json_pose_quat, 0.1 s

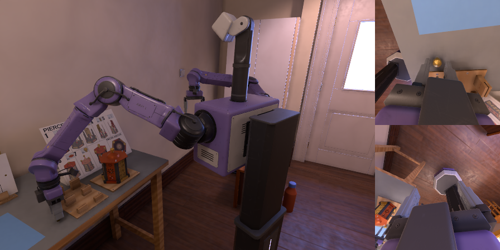R 488 -160 267, 0 0 -100, -48 -88 0, 94. L 353 644 36, 0 0 -100, 99 11 0, 36. Base. Camera -436 672 607, 72 -61 -33, -64 -77 1
{"right": {"position": [0.488, -0.160, 0.267], "rotation": [0.000, -0.969, 0.248, 0.000], "gripper": 0.094}, "left": {"position": [0.353, 0.644, 0.036], "rotation": [0.001, -0.668, -0.744, -0.001], "gripper": 0.036}, "base": [0.000, 0.000, 0.000]}

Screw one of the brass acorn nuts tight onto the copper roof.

{"left": {"position": [0.352, 0.644, 0.020]}}
